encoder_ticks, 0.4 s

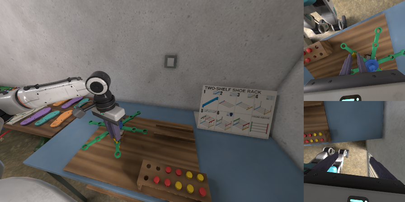R joints 124 73 -88 122 -61 114 -125, 310 -320 320, 0 0 -100, 0 -100 0, 128. L joints 81 76 -72 128 94 -99 -129, 340 318 167, -1 0 -100, 1 100 0, 20. Torso joints 363. Base. Camera 150 40 552, 75 37 -55, 44 -90 0
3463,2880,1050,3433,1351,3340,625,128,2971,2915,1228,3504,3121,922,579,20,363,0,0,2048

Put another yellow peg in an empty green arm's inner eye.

3463,2880,1049,3433,1351,3340,625,128,2948,2921,1216,3510,3095,950,576,0,363,0,0,2048
